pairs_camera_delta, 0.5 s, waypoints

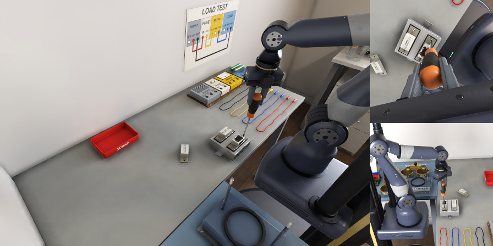R 246 -78 739, -5 76 65, 100 0 7, 29. Base. Camera 637, 5 -75 -65

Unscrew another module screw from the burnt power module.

position x=-1 y=+4 z=+4 rotation rx=-2.4 ry=+35.3 rz=+30.4 grip=-29 | base forward=+0 left=+0 turn_left=+0.0
